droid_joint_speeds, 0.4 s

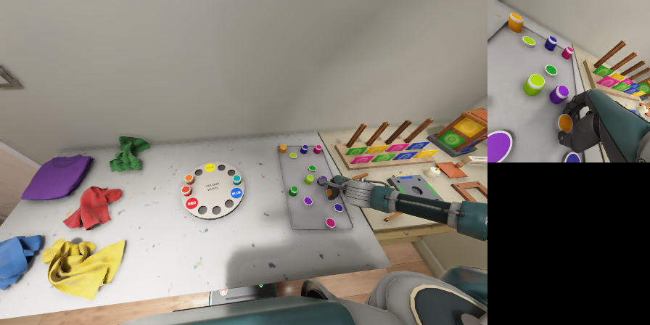R joints 66 86 -109 113 19 -47 99, 408 -420 19, 0 0 -100, 86 -50 0, 29, tips 15 24 124, 24 68 125, 6 67 125, -10 40 65, -22 40 58. Torso joints 740. Base. Camera 126 -13 654, 61 -6 -79, -11 -99 0

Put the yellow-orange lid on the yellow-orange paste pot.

[0.12, 0.19, 0.15, 0.21, 0.25, -0.12, -0.32, 0.86, -0.004, -0.034, 0.014, 0.003, 0.015, 0.007, 0.001, 0.018, 0.008, 0.000, 0.000, -0.006, 0.002, 0.003, -0.003, 0.000, 0.000, 0.000, 0.000]
